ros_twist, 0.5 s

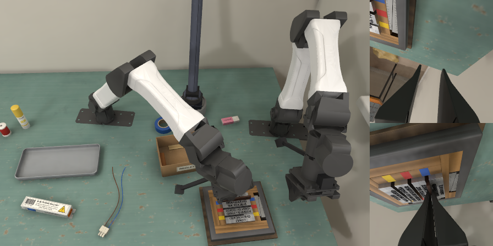R 353 128 44, -11 57 -81, -98 -20 -1, 3. L 357 293 90, 47 1 -88, -24 96 -11, 30. Camera 735 34 795, -65 -5 -76, -9 100 1

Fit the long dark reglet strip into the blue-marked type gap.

right_twist: {linear: {x: 0.002, y: -0.005, z: -0.002}, angular: {x: 0.02, y: 0.04, z: 0.00}}
right_gripper: {position: 0.000}
left_twist: {linear: {x: 0.000, y: 0.000, z: 0.000}, angular: {x: 0.00, y: 0.00, z: 0.00}}
left_gripper: {position: 0.030}
